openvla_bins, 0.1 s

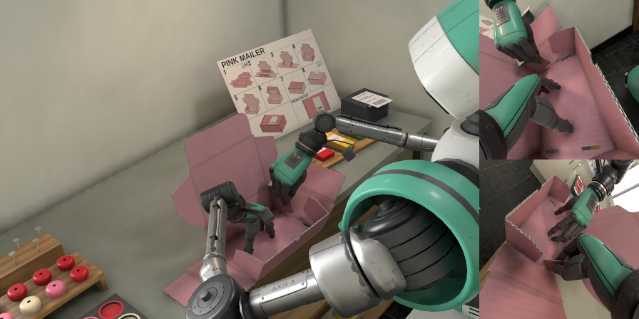R 119 102 1313, -9 75 66, -73 40 -55, 0, tips 14 40 124, 16 53 126, 6 45 63, -10 43 56, -22 42 51. L 46 201 1230, 9 86 50, -55 46 -70, 88, tips 14 1 126, 22 -96 127, 5 -108 124, -12 -102 122, -28 -101 104. Base. Camera 808, -9 -86 -50

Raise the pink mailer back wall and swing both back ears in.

130 131 128 128 128 128 0 128 128 128 128 128 128 128 128 128 128 128 128 128 128 128 128 128 128 128 128 128 195 128 128 128 128 128 128 128 128 128 128 128 128 128 128 128 128 128 128
